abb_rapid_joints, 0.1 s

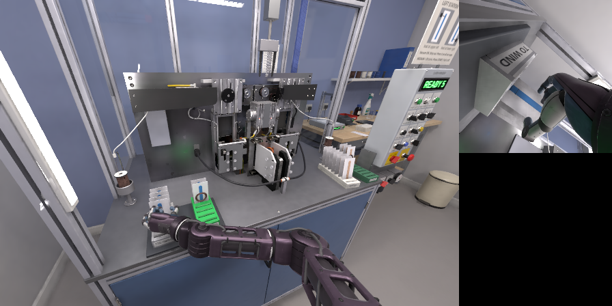R joints 57 31 -73 107 -11 -34 -15, 590 42 97, 100 3 -8, -3 100 0, 36, tips 13 6 94, 12 73 95, 5 37 63, -8 34 56, -18 33 50. Torso joints 624. Base. Head -20 26. Camera 138 -33 497, 85 -31 -44, -34 -94 0
MoveAbsJ [56.6,30.8,-73.0,107.5,-10.7,-33.5,-15.2], vmax, fine, tool0;
g_MoveTo 35.8;
Set_thumb [12.9,6.2,93.5];
Set_index [12.2,72.5,95.0];
Set_middle [5.3,36.7,62.7];
Set_ring [-8.0,33.8,55.6];
Set_little [-18.0,33.0,50.1];
Set_torso [624.3];
Set_base [0.0,0.0,0.0];
Set_head [-20.0,25.7];

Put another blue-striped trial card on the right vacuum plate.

MoveAbsJ [57.1,30.3,-73.0,105.9,-10.3,-32.5,-15.2], vmax, fine, tool0;
g_MoveTo 36.0;
Set_thumb [12.5,5.9,93.6];
Set_index [12.2,72.7,95.0];
Set_middle [5.3,36.7,62.2];
Set_ring [-8.1,33.4,55.2];
Set_little [-17.9,33.1,50.1];
Set_base [0.0,0.1,0.0];
